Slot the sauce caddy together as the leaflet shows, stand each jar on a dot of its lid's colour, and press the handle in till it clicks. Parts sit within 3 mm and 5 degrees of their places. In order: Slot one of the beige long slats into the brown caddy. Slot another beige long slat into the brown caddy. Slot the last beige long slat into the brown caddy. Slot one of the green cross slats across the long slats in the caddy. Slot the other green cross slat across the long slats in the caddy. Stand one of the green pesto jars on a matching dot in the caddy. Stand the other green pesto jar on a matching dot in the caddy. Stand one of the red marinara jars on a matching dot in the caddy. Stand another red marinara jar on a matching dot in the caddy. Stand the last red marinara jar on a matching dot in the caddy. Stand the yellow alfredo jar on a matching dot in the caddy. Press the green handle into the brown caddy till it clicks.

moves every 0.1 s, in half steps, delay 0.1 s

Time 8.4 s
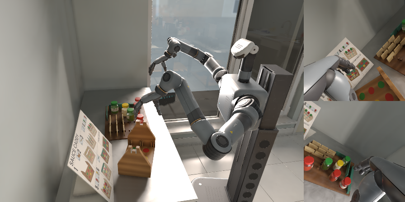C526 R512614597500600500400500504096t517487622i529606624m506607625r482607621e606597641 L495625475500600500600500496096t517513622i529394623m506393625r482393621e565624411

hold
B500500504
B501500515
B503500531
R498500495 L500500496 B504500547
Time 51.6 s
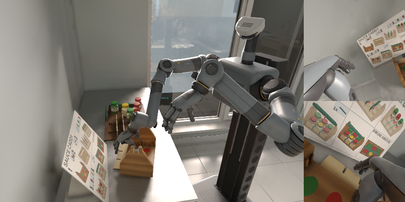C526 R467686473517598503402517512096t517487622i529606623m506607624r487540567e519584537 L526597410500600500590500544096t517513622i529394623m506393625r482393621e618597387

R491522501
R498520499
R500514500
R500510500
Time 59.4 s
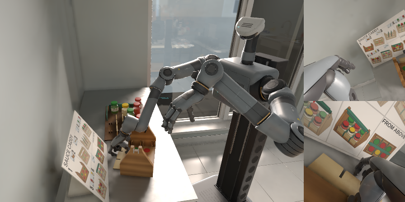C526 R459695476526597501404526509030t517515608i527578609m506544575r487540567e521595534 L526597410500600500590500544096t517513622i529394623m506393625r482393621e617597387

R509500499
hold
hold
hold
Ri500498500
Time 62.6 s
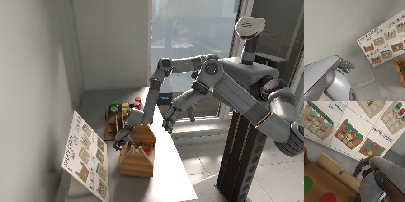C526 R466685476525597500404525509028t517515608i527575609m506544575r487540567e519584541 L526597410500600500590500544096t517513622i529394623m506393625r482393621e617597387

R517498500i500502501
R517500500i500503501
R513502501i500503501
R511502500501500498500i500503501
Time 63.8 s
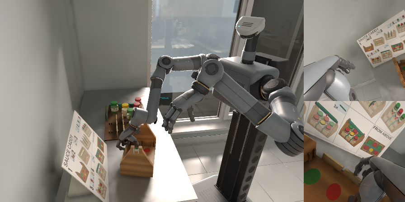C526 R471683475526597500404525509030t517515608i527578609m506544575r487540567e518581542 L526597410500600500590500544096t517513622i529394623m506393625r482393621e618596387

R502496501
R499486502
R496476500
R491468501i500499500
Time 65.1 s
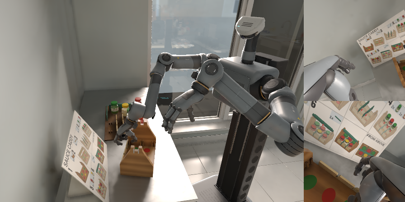C526 R468675475526597501404526509030t517515608i527578609m506544575r487540567e518577544 L526597410500600500590500544096t517513622i529394623m506393625r482393621e618596387

Rt500487514i501517515m500515535
Rt500478513i502521512m500538545
Rt500478506i501515505m500557534
Rm500542515
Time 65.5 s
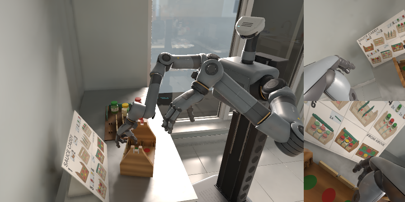C526 R468675475526597501404526509060t517501622i528597624m506558611r487540567e518577544 L526597410500600500590500544096t517513622i529394623m506393625r482393621e618596387

Ri500504499m500526502
Rm500511499
hold
Rt500505501i499493501m500494499
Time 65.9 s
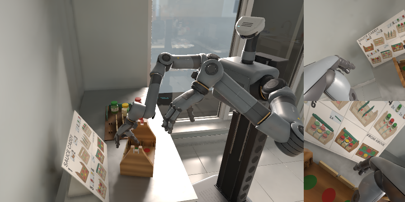C526 R468675475526597501404526509096t517488622i529606624m506606625r487540567e518577544 L526597410500600500590500544096t517513622i529394623m506393625r482393621e618596387

R497500501499500502500t500510501i499489501m500489499
R497500501500500504500t500512501i499489500m500488500
Rt500513500i499489499m500488500
R500500500501498503500t500513500i499488500m500488500
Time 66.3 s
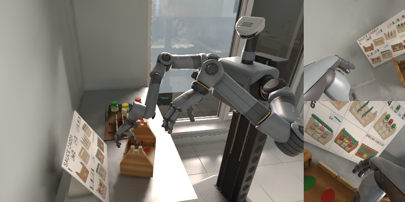C526 R468675475524597501403524509078t517499623i528593625m506594624r487540567e518577544 L526597410500600500590500544096t517513622i529394623m506393625r482393621e618596387

R500502500500498504500t500513500i499487500m500488500
R498502499t500514500i499487500m500488500
R498502499500500504500t500512500i499488500m500488500
R498502499500500504500t500510500i499489500m500488500
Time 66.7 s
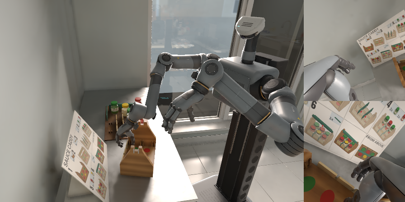C526 R467675475522598501403522509045t517516623i526576624m506578624r487540567e518577544 L526597410500600500590500544096t517513622i529394623m506393625r482393621e618596387

R500502500500500504500t500509500i499489500m500488500
R498500499500500504500t500509500i500495500m500495500
R498500499502498505500t500504500i500496500m500495500
R497502501501498507500t500503500
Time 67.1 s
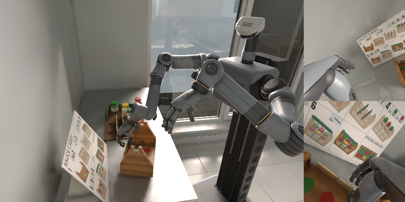C526 R467676475518598502402518509023t517527624i525566625m506566625r487540567e518577543 L526597410500600500590500544096t517513622i529394623m506393625r482393621e618596387

R497502501500500506500t500499500i500499500m500499500e501494496
R497502501500500504500t500510498i500495499m500496499r500500499
R499500497502498505500t500502500i500499500m500499500r500500501
R500502500501498507500t500507499i500497500m500496499r500500499
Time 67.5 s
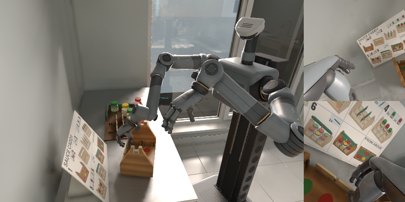C526 R466676475514599503401514508014t517532623i525562624m506563624r487540566e518576543 L526597410500600500590500544096t517513622i529394623m506393625r482393621e617597387

R500502500500500506500t500497501i500502501m500501501r500500501
R497502501500500504500i500502500m500502500
R497502501502500505500
R497502501502500505500m500501500
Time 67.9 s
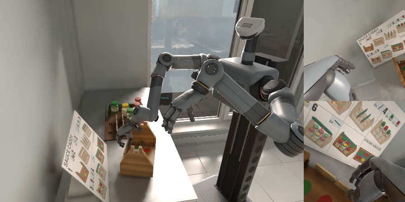C526 R466677475510599504401510507016t517531624i525563625m506563624r487540567e518577542 L526597410500600500590500544096t517513622i529394623m506393625r482393621e617597387

R498502499500500504500
R498502499500498506500
R497502501500498506500
R497500501500500504500
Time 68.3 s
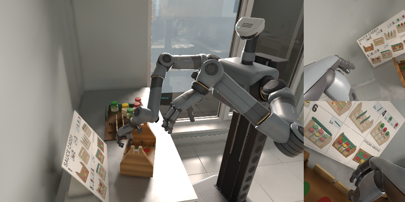C526 R465677475506600504400505507017t517530624i525564624m506564625r487540567e518577542 L526597410500600500590500544096t517513622i529394623m506393625r482393621e617597387

hold
R500500500501500503500
hold
R500502500501498503500
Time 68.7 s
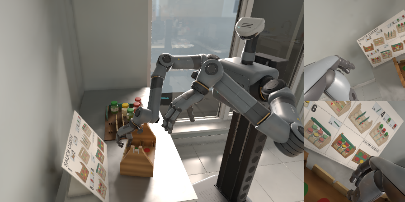C526 R465677475503600505400503507017t517530624i525564624m506564625r487540567e518577542 L526597410500600500590500544096t517513622i529394623m506393625r482393621e617597387

R498502499500498504500
hold
R500500500501500503500
hold
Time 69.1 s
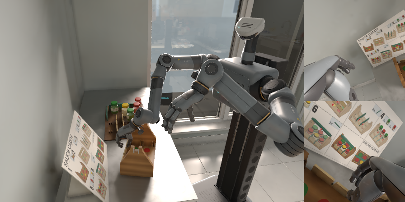C526 R464677475501600505400501506017t517530624i525564624m506564625r487540567e518578541 L526597410500600500590500544096t517513622i529394623m506393625r482393621e617597387

R500500500499500502500
hold
hold
hold
R499512502
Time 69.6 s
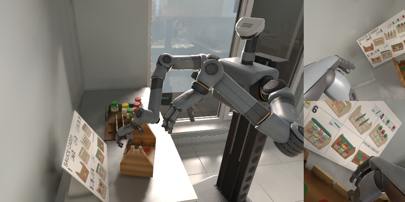C526 R464678475500600505400500506017t517530624i525564624m506564625r487540567e518578541 L526597410500600500590500544096t517513622i529394623m506393625r482393621e617597387

R497526501
R497534501
R500534500
R500532500
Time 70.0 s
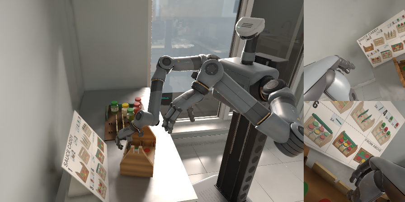C526 R464682475500600505400500506017t517530624i525564624m506564625r487540567e519581540 L526597410500600500590500544096t517513622i529394623m506393625r482393621e617597387

R502528501e503516488
R500516500500500500500
hold
hold
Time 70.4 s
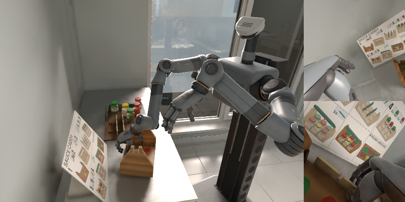C526 R464688475500600505400500506017t517530624i525564624m506564625r487540567e519585538 L526597410500600500590500544096t517513622i529394623m506393625r482393621e618596387

hold
hold
Rt500503500i500498500m500497500
Rt500506500i500496500m500495500
Ri500496500m500495500
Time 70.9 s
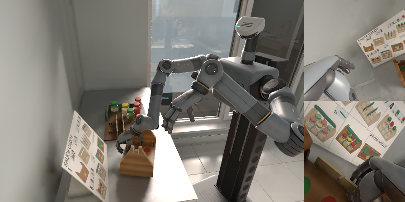C526 R464688475500600505400500506015t517531624i525563624m506562625r487540567e519585538 L526597410500600500590500544096t517513622i529394623m506393625r482393621e618596387

Rt500505500i500496500m500495500
Rt500505500i500496500m500495500
Rt500505500i500495500m500495500
Rt500500499i500495500m500500499
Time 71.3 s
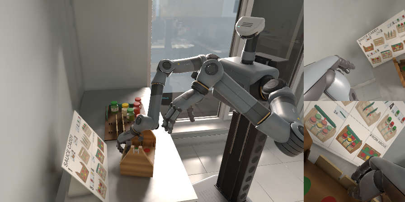C526 R464688475500600505400500506004t517537624i524558625m506557625r487540567e519585538 L526597410500600500590500544096t517513622i529394623m506393625r482393621e618596387

Rt500502499i500498500m500498499
Rt501509497i500498499m500496498r500500499
Rt501516496i500496498m500493498r500500497
R500498500t502519494i499493497m500492497
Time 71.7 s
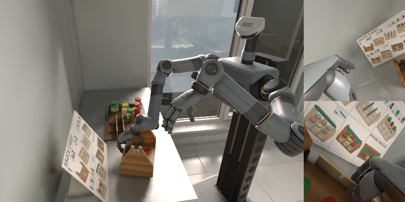C526 R464688475500600505400500506003t517537624i524556625m506556625r487540567e519585538 L526597410500600500590500544096t517513622i529394623m506393625r482393621e618596387

R497484501t502517494m500491496r500500497
R493468501r500500497
R494452500r500500497
R500440500i499492497r500500497
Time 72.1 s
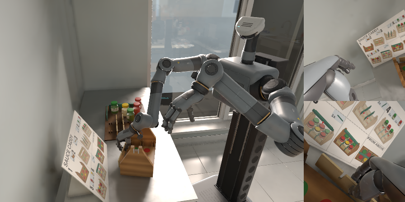C526 R463683475500600505400500506001t517539624i524557625m506556625r487540562e519583540 L526597410500600500590500544096t517513622i529394623m506393625r482393621e618596387

R500424500e500444515
R500412500r500500497
R503402499
R505402498501496498500
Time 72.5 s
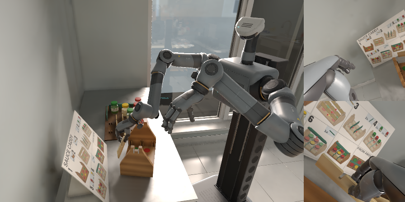C526 R463666475500600505400500506001t517539624i524557625m506556625r487540559e519572543 L526597410500600500590500544096t517513622i529394623m506393625r482393621e617597387

R511402494501490498500r500501499e510440523
R518406488501484498500e513442522
R523420481500480500500e511454520
R526440478500476500500r500501499
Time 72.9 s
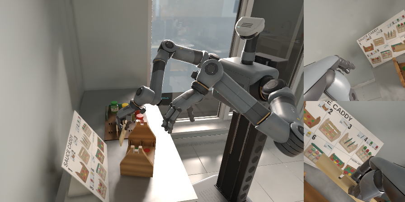C526 R466646473500600505400500497001t517539624i524557625m506556625r487541558e521560549 L526597410500600500590500544096t517513622i529394623m506393625r482393621e617597387

R522462483502478501500
R516476487500484500500
R509490493
R503496499501498498500
